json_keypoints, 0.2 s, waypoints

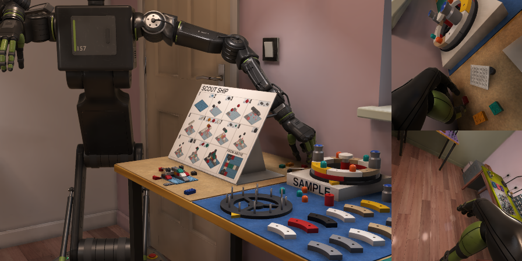R 493 -164 352, 0 0 -100, 100 0 0, 96, tips 15 -12 123, 21 106 124, 4 106 125, -13 107 122, -28 104 102. L 359 729 32, -17 21 -96, -78 -63 0, 12, tips 15 -28 125, 15 -65 126, 6 -44 74, -10 -40 66, -21 -39 60. Base. Camera 1983 328 416, -98 2 -17, 3 100 -1
{"right": {"points": [492.9, -164.5, 472.5, 434.6, -164.5, 352.6, 550.6, -164.5, 352.3], "thumb": [15.0, -12.0, 123.1], "index": [21.1, 105.6, 124.2], "middle": [3.9, 106.3, 125.3], "ring": [-12.5, 106.7, 121.6], "little": [-28.2, 104.4, 102.2]}, "left": {"points": [379.5, 703.4, 147.3, 346.4, 719.1, 31.9, 371.0, 739.1, 32.0], "thumb": [15.1, -27.7, 124.6], "index": [15.2, -65.0, 125.8], "middle": [6.4, -43.7, 74.4], "ring": [-10.0, -40.0, 66.0], "little": [-21.5, -39.1, 59.8]}, "base": [0.0, 0.0, 0.000]}

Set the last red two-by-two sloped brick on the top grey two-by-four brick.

{"right": {"points": [493.1, -164.5, 472.5, 434.7, -164.3, 352.6, 550.7, -164.4, 352.3]}, "left": {"points": [379.7, 703.9, 144.1, 346.5, 719.6, 28.7, 371.2, 739.7, 28.7], "thumb": [15.4, -28.5, 124.6], "index": [14.9, -64.8, 125.9], "middle": [6.3, -43.6, 74.7], "ring": [-10.1, -40.0, 65.6], "little": [-21.3, -39.1, 59.8]}}
